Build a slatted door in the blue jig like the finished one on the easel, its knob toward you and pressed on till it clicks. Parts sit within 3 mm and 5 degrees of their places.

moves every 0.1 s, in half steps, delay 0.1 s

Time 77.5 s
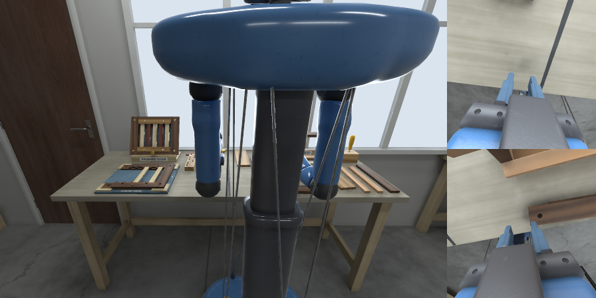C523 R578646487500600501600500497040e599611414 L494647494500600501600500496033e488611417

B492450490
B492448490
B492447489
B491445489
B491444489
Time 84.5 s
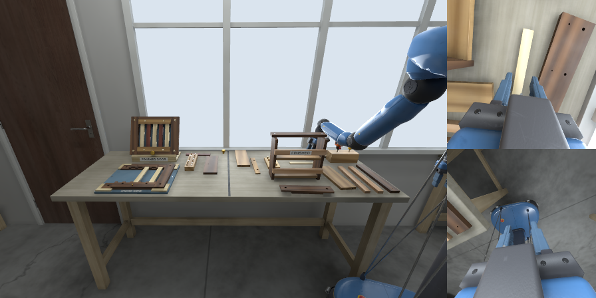C523 R779646471500600501596500471040e783611394 L648649570470595500499500600040e674592491

hold
hold
hold
L502512500
L502526500500500502500
L502538500
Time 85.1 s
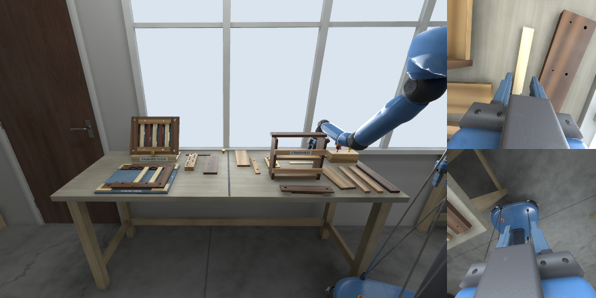C523 R779646471500600501596500471040e783611394 L648650571470595500500500600040e674592491

L504544499
L504542499
L500534500
L500522500
L500514500
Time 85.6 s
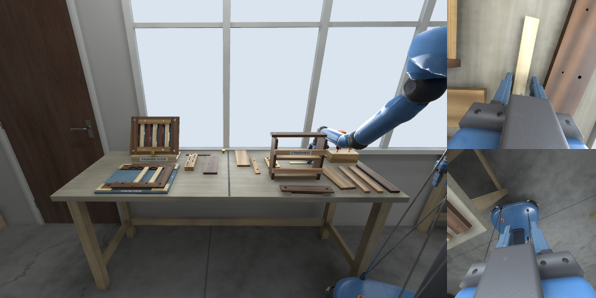C523 R779646471500600501596500471040e783611394 L648661570469595500500500600040e674591492

L500506500
hold
hold
L500500500498500500460
hold
hold
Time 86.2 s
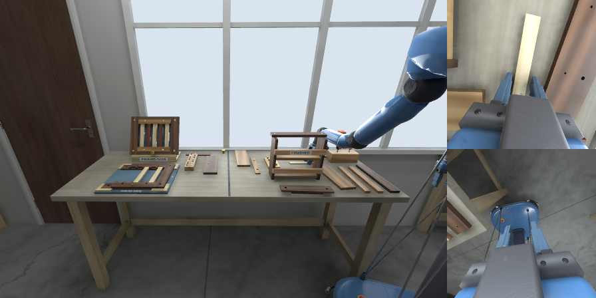C523 R779646471500600501596500471040e783611394 L648663570469595500500500600040e674591493

hold
hold
hold
hold
hold
hold
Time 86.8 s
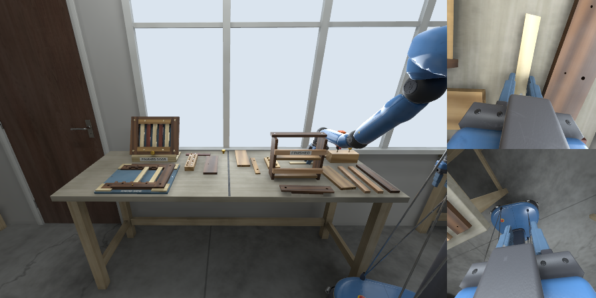C523 R779646471500600501596500471040e783611394 L648663571469595499500500600027e674590493

hold
R509498496500502500500 L500494500
R525498493500506500500 L500484500
R550496485502514500500 L502464498
R581494477502522500500 L505438495500502500500
R602494468502526500500 L519428484500506500500
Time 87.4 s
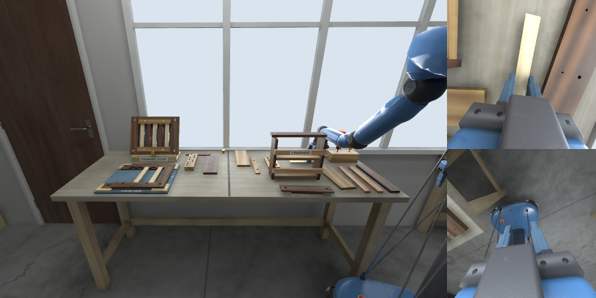C523 R785646469500600501594501466040e782611392 L648659570469595499500500600027e674591492

R609492466502528498500 L537440463500512500500
R613492466502530498500 L557462443500518500500
R616492467503530497500 L574484427498522500500
R618492467503532495500 L585498418498524500500
R618492467501532494500 L586500416498526500500
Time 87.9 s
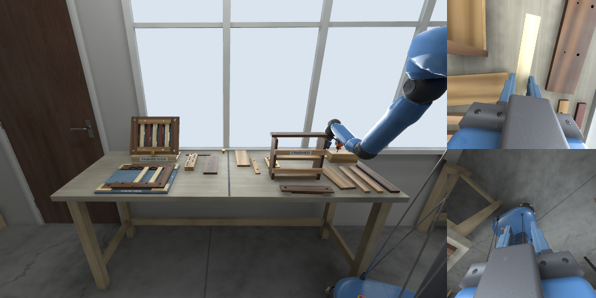C523 R814644461500600504582502443040e777611393 L661646559469595504513500599027e679601477

R617492465501530494500 L586500416500526500500
R615490465501532496500 L588502416500526500500
R607488455503538495500 L586502414498526498500
R593484439503548493500 L586500414498526498500
R575478421505560493500 L586500416498526500500
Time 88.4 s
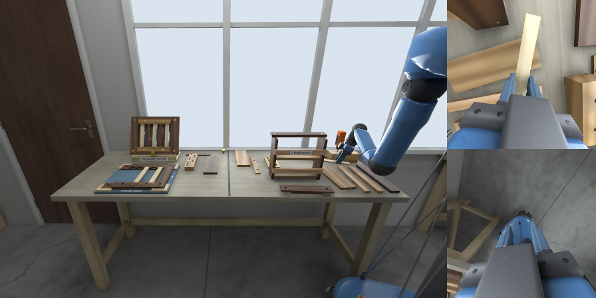C523 R843642453504600505563501423040e782612403 L682646539471595511535500594027e684609454

R557474404506572491500 L586502416500526500500
R549470395506578491500 L588502414500526498500
R546470392506580491500 L588500414498526498500
R546470390508580490500 L588500416498526500500
R546470392509580492500 L588502416498526500500
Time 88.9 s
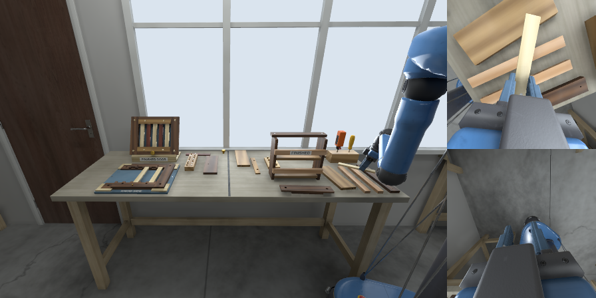C523 R862635426516599505499505400040e784612404 L709645514475595518559500581027e682611439

R548470392509580492500 L588502416500526498500
R548470390508580490500 L590500415499526496500
R546470388508580490500 L589500418499526496500
R546470388508578490500 L583502421501526496500
R546470390510578492500 L569502432501522496500
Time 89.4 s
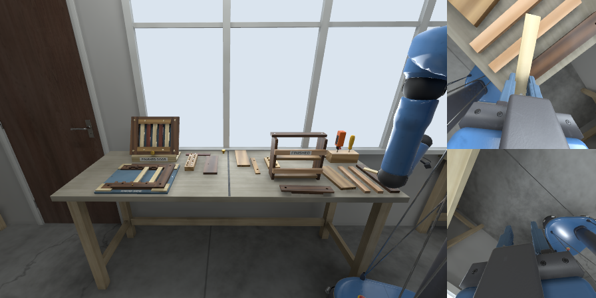C523 R874628400524597500438515423040e792611403 L731645494480595523575500566027e680612435

R544470390512580491500 L551502452501514496500
R544468390512580491500 L531502473499508496500
R544468390512578491500
R543470393513576493500
R539472398515572495500 L500498500
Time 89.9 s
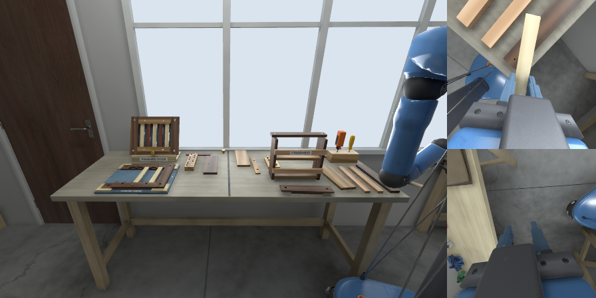C523 R887619367528596491404528495040e809607395 L745645481487595527584496555027e682612436

R535476413513560495500
R524482440507542496500
R513490466504524499500
R504494489502510500500
R500498500
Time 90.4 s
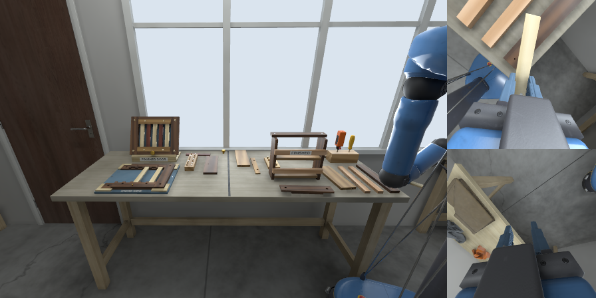C523 R895614347525596488414528542040e821601384 L745645481487595527584496555027e682612436

hold
L500500500
B500500502
B500502507
B500505514
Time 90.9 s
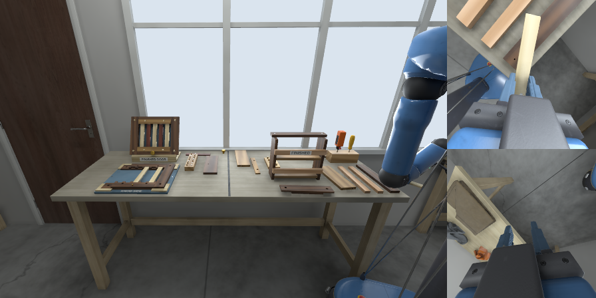C523 R896614347525596488414528543040e821601385 L745645481487595527584496555027e682612436

B499508522
L497500503500500500500 B499511529
B498514537
B498516543
B497517550
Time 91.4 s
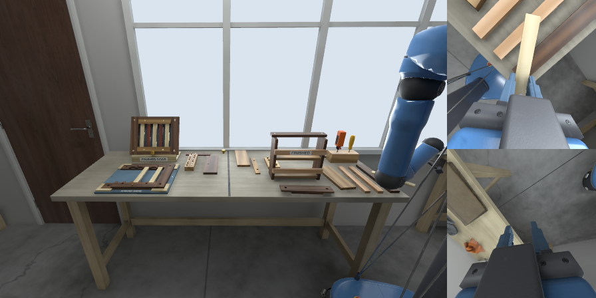C523 R895614364526596490411528535040e817601394 L732645483484595525578497562027e674612432

B497519555
B497522561
B497524566
B496525570
B495526574
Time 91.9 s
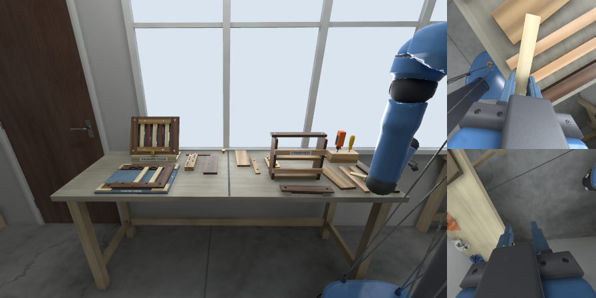C523 R888614403528596496405528515040e805601415 L703645484479595521563497578027e657612421

B495527577
B495528580
B495528581
B495529583
B495529582
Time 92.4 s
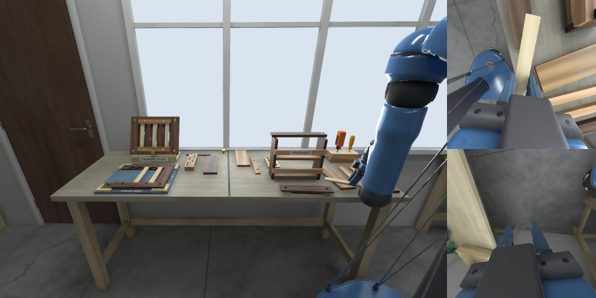C523 R868614446528596503405528489040e782601439 L668645476474595515540497592027e639612401

B495529582
B496528581
B496528579
B495527577
B495526573
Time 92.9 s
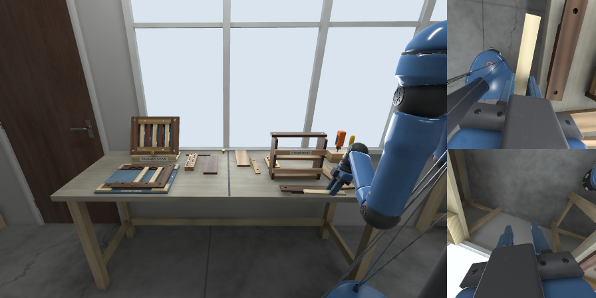C523 R826614492525596513414528457040e751601455 L628645452471595505506496600027e627612375

B496525570
B497523565
B497521560
B497519555
B498517549
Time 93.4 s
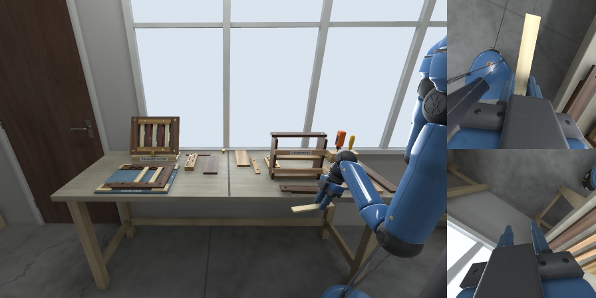C523 R785613516521596519428528437040e723601461 L604645426470595498481496598027e623612351

B498515543
B499513536
B499510528
B499507521
B499505514
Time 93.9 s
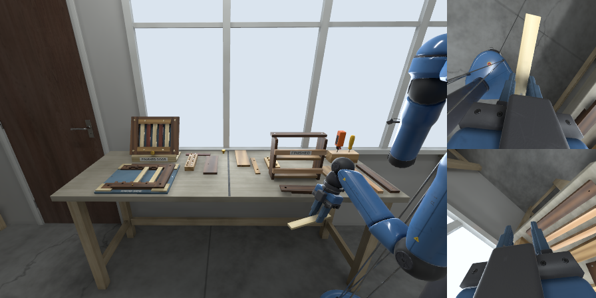C523 R759613524518596522439528426040e706601461 L594645408471595493466496594027e624612337

hold
B503495501
B509484500
B516472500
B522461500
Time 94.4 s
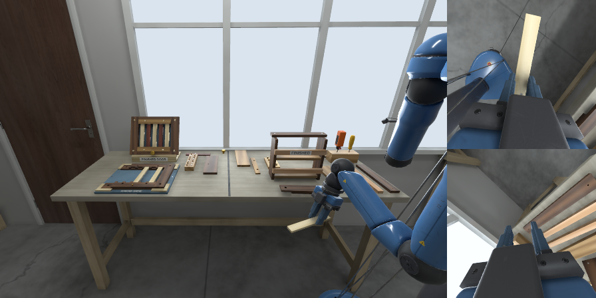C523 R755613527517596523440529425040e703601463 L593645407471595493463496593027e625612338

B526453500
B529448501
B529448501
B527452500
B523459500
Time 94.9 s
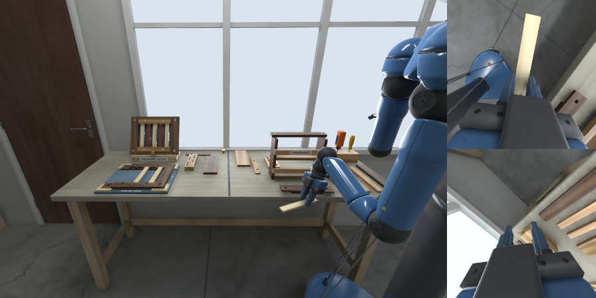C523 R754614559517596522441528425040e702601493 L592645438471595492463497593027e624612367

B518468500
B512479501
B505491500
hold
hold
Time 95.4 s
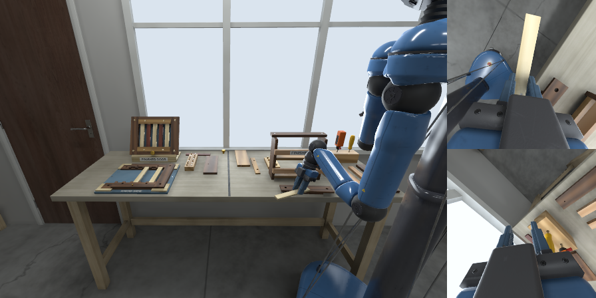C523 R753614577517596522441528425040e702601510 L592645456471595491463497593027e624612385

hold
hold
hold
R496498519499494494500 L494500520 B500500500
R490488531496484489500 L489500533
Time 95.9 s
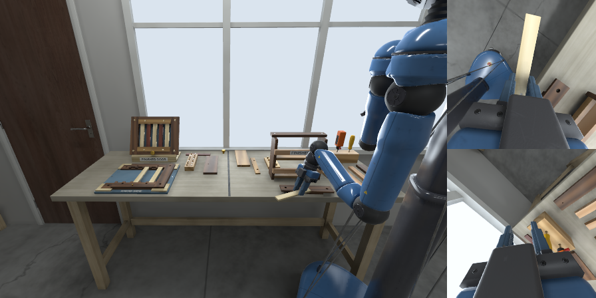C523 R754614575517596522441528425040e702601510 L592645454471595492463496593027e624612384

R481476547490472484500 L479500556498500500500
R473466567486462481500 L470500578496498499500
R467462587481456477500 L466498591496498499500
R463464596479452478500 L466498591496500501500
R461468594475450481500 L474500569498500500500
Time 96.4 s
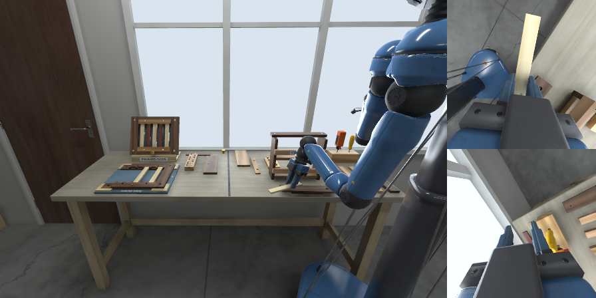C523 R748607590527595519469527409040e700596521 L586645471472595489462499593027e620609402

R458474583472452485500 L484500542
R449498560474466493500 L495498515
R440530537477482499500
R431558521484494501500 L502498498500500500500
R425574514490502502500 L500500500
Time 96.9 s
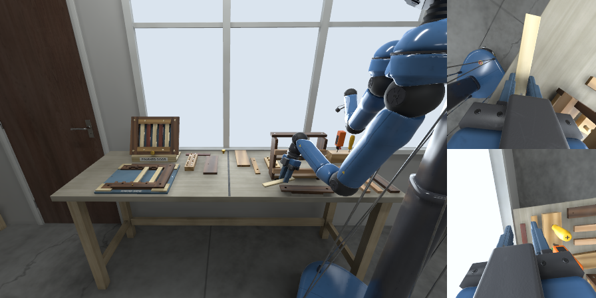C523 R734606610532595506506505400040e694585538 L581645482471595488462500592027e617606413

R423584512494504501500
R423584514498504500500
R423582512500506502500
R424580510502506502500
R426580510502504500500
